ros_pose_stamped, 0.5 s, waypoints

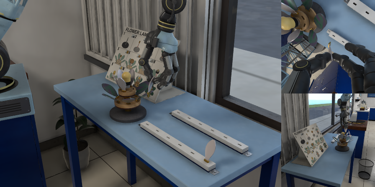R 590 -152 215, -27 7 -96, 62 -75 -23, 0, tips 0 -3 173, 30 51 178, 0 18 176, -30 51 178. Base. Camera 133 -1178 640, 34 85 -40, 92 -38 -3
pose: {position: {x: 0.5896, y: -0.1522, z: 0.2148}, orientation: {x: -0.929, y: -0.342, z: 0.117, w: 0.082}}
gripper: {position: 0.0000}
thumb: {thumb_x: 0.0000, thumb_y: -0.0031, thumb_z: 0.1733}
index: {index_x: 0.0303, index_y: 0.0508, index_z: 0.1783}
middle: {middle_x: 0.0000, middle_y: 0.0176, middle_z: 0.1761}
ring: {ring_x: -0.0303, ring_y: 0.0506, ring_z: 0.1781}
base: {forward: 0.0000, left: 0.0000, turn_left: 0.000}

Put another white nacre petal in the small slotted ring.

pose: {position: {x: 0.5584, y: -0.0470, z: 0.2236}, orientation: {x: -0.980, y: -0.133, z: 0.101, w: 0.109}}
gripper: {position: 0.0001}
thumb: {thumb_x: 0.0000, thumb_y: 0.0021, thumb_z: 0.1712}
index: {index_x: 0.0303, index_y: 0.0511, index_z: 0.1786}
middle: {middle_x: 0.0000, middle_y: 0.0055, middle_z: 0.1713}
ring: {ring_x: -0.0303, ring_y: 0.0506, ring_z: 0.1787}
base: {forward: 0.0001, left: 0.0001, turn_left: 0.000}
